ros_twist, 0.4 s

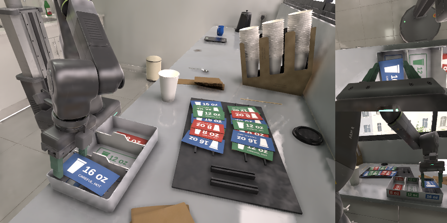R 320 -378 76, -21 -7 -97, 6 99 -9, 69. Base. Camera 630 -626 448, -22 80 -55, 96 29 4

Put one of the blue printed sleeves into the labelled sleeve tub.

twist: {linear: {x: -0.001, y: 0.003, z: -0.012}, angular: {x: 0.01, y: 0.01, z: 0.00}}
gripper: {position: 0.066}
cmd_vel: {linear: {x: 0.000, y: 0.000}, angular: {z: 0.000}}
